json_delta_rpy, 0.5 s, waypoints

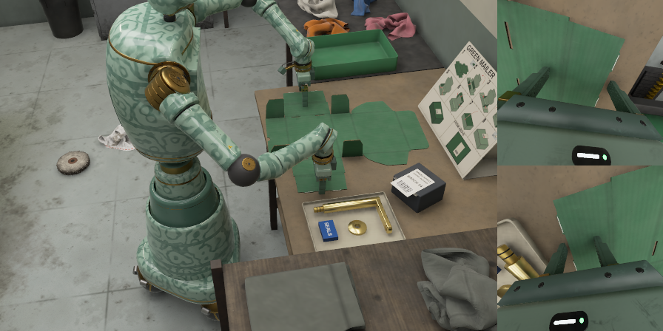R 506 -242 14, 0 7 -100, -1 100 7, 51. L 500 272 16, 2 -6 -100, -1 100 -6, 110. Base. Camera 311 -1563 1282, -2 75 -66, 100 -3 -6

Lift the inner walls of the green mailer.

{"right": {"position": {"x": 0.5, "y": 9.5, "z": 4.3}, "rotation": {"roll": 0.7, "pitch": 0.1, "yaw": 0.0}, "grip": 0.45}, "left": {"position": {"x": -0.5, "y": -12.5, "z": 2.8}, "rotation": {"roll": -1.7, "pitch": 0.1, "yaw": 0.0}, "grip": 0.98}, "base": {"forward": 0.2, "left": -0.1, "turn_left": 0.0}}
